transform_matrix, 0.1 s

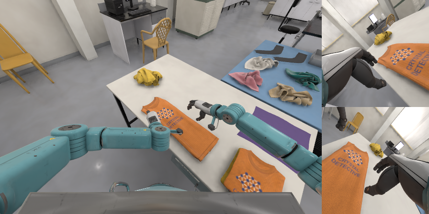R 503 -185 894, 19 18 -96, 82 51 26, 61, tips 15 9 125, 21 85 125, 4 85 125. L 438 34 898, 28 3 -96, -88 -39 -27, 62, tips 15 -8 124, 21 -85 125, 4 -85 125. Base. Head 0 52. Camera 116 0 1446, 62 0 -79, 0 -100 0
right matrix: -0.541 0.819 0.192 0.503 0.839 0.511 0.183 -0.185 0.052 0.261 -0.964 0.894; gripper: 0.061; thumb: 0.015 0.009 0.125; index: 0.021 0.085 0.125; middle: 0.004 0.085 0.125
left matrix: 0.383 -0.880 0.280 0.438 -0.920 -0.391 0.029 0.034 0.084 -0.268 -0.960 0.898; gripper: 0.062; thumb: 0.015 -0.008 0.124; index: 0.021 -0.085 0.125; middle: 0.004 -0.085 0.125
base: 0.000 0.000 0.000
head: 0.000 0.906

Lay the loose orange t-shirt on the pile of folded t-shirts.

right matrix: -0.627 0.773 0.095 0.515 0.774 0.606 0.183 -0.174 0.084 0.188 -0.979 0.889; gripper: 0.062; middle: 0.004 0.086 0.125
left matrix: 0.444 -0.869 0.220 0.442 -0.890 -0.455 0.002 0.008 0.099 -0.196 -0.976 0.896; thumb: 0.015 -0.009 0.124
head: -0.002 0.906
